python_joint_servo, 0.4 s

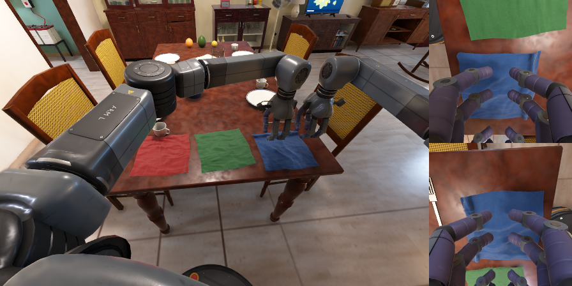R joints 87 25 -86 50 -94 88 -1, 777 -134 879, 3 1 -100, -89 -45 -3, 27, tips 22 -23 176, 22 23 176, -22 23 176, -22 -23 176. L joints 92 16 -97 58 -85 86 68, 712 -5 879, 1 0 -100, 89 45 1, 27, tips 22 23 176, 22 -23 176, -22 -23 176, -22 23 176. Torso joints 552. Camera 125 29 1375, 64 25 -72, 36 -93 0
right.servo_j([1.518, 0.428, -1.508, 0.875, -1.641, 1.543, -0.023])
right.gripper.move(0.027)
right.move_thumb(0.022, -0.023, 0.176)
right.move_index(0.022, 0.023, 0.176)
right.move_middle(-0.022, 0.023, 0.176)
right.move_ring(-0.022, -0.023, 0.176)
left.servo_j([1.610, 0.279, -1.690, 1.005, -1.489, 1.495, 1.186])
left.gripper.move(0.027)
left.move_thumb(0.022, 0.023, 0.176)
left.move_index(0.022, -0.023, 0.176)
left.move_middle(-0.022, -0.023, 0.176)
left.move_ring(-0.022, 0.023, 0.176)
torso.move(0.552)

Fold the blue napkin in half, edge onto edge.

right.servo_j([1.518, 0.427, -1.511, 0.872, -1.636, 1.565, -0.024])
right.move_thumb(0.022, -0.022, 0.176)
left.servo_j([1.609, 0.279, -1.688, 1.016, -1.485, 1.499, 1.196])
left.move_index(0.022, -0.024, 0.176)
